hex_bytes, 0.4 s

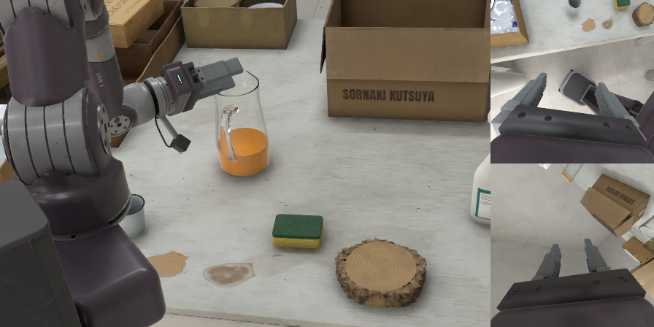R -88 631 1156, 87 4 50, -34 77 53, 46. L -571 606 848, 33 90 28, 81 -12 -57, 94. Camera 993, -6 58 81, 100 10 0

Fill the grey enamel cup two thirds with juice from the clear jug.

6C39037E28889B6B09817800800800800800800000
